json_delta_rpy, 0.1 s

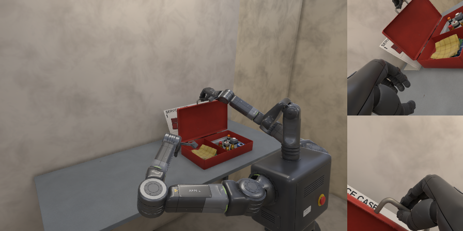R 812 -230 342, 72 -1 -70, 70 1 72, 0, tips 16 38 124, 20 51 125, 5 49 125, -12 52 122, -27 51 109. L 530 184 192, 34 -20 -92, -68 63 -38, 26, tips 15 -26 124, 21 -67 126, 4 -67 126, -12 -68 122, -28 -70 109. Base. Camera -356 808 782, 78 -53 -34, -57 -82 -1

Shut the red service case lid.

{"right": {"position": {"x": -11.6, "y": 0.2, "z": -0.4}}, "left": {"grip": 0.28}}
